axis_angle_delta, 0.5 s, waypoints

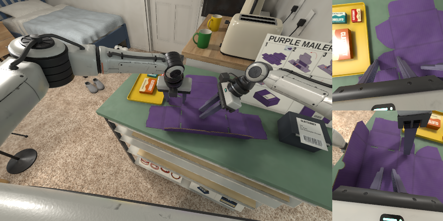R 525 -106 19, -1 48 -87, 100 4 1, 29. L 586 22 20, 32 -6 -94, -4 -100 5, 66. Base. Head 8 52. Camera 142 11 499, 61 8 -79, 13 -99 0

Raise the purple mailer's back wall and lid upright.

right position: -0.5 -0.1 -2.0; rotation: -0.80 0.58 0.17 1.4; gripper: 3.0
left position: 0.2 -0.4 0.9; rotation: -0.83 -0.05 0.56 13.9; gripper: 6.4
base: 0.0 0.0 0.0
